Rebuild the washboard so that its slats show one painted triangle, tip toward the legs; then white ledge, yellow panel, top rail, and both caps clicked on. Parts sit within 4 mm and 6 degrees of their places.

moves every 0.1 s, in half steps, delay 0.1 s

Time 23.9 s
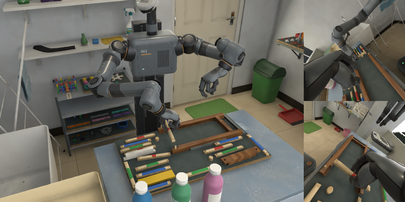C531 R522688504497600507596501529012t517533623i525562624m506561625r487542557e434655546 L569652524498600499593502536022t517473624i525434625m506434624r487460567e621641605

R500534502
hold
R500500502500498500500
hold
hold
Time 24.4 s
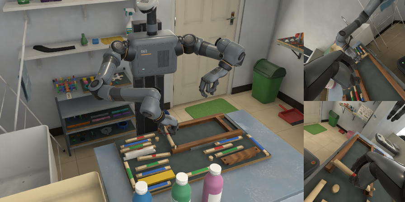C531 R521698507497600508593500536012t517533623i525562624m506561625r487542557e434658548 L569652524499600499593502536022t517473624i525434625m506434624r487460567e621641605

hold
R500500498496496498500
R502500496494492496500
R502508498
R502514500
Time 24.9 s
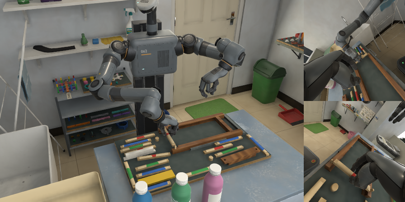C531 R521698506498600505592499540012t517533623i525562624m506561625r487542557e434658548 L569652524499600499593502536022t517473624i525434625m506434624r487460567e621641605

R500516498
R502514496498500500500
R502516498496500498500
R500518502492500497500
R498520504490500495500
